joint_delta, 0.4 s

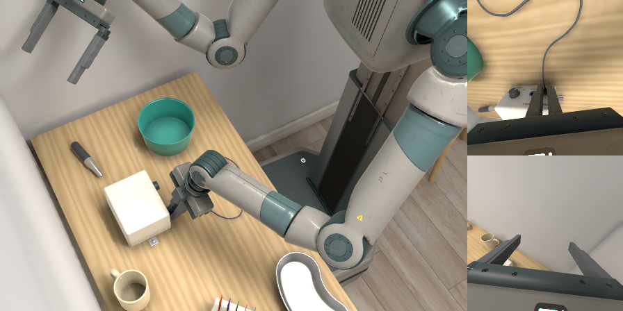R joints 28 -3 23 114 30 -95 142, 712 -260 404, 77 39 -51, 46 -89 1, 128. L joints 33 20 -70 90 -155 69 -109, 557 30 43, 31 -16 -94, -6 98 -19, 11. Torso joints 945. Camera 737 592 1350, -27 -43 -86, -90 44 6

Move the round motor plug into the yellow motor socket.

R500500500501500499500500 L496502498508488499507489
